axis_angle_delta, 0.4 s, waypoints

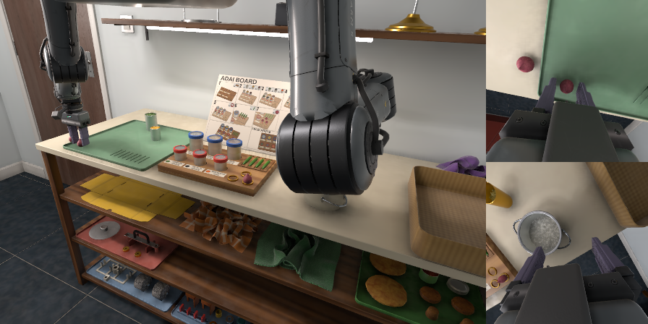R 315 -337 958, 32 -13 -94, -39 -92 0, 94. L 311 679 827, 0 0 -100, 8 -100 0, 42. Base. Camera -416 -372 1289, 82 38 -43, 43 -90 3

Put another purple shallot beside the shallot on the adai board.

right position: 0.0 0.0 0.0
left position: 0.0 0.0 -0.4; rotation: 0.86 -0.47 -0.19 0.1; gripper: 2.4
